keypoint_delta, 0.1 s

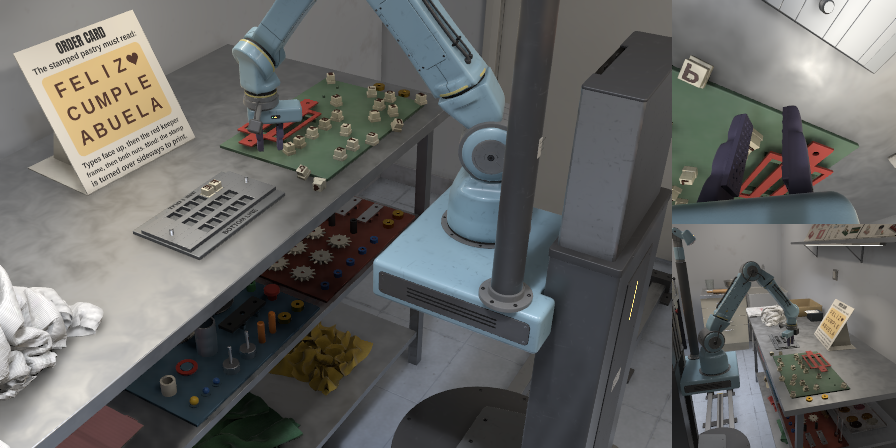R -156 821 1559, -1 100 0, -99 -1 -16, 27. Base. Camera 1739, -1 55 84, 100 1 0

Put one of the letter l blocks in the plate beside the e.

R542500540498500510506500485 B500500500
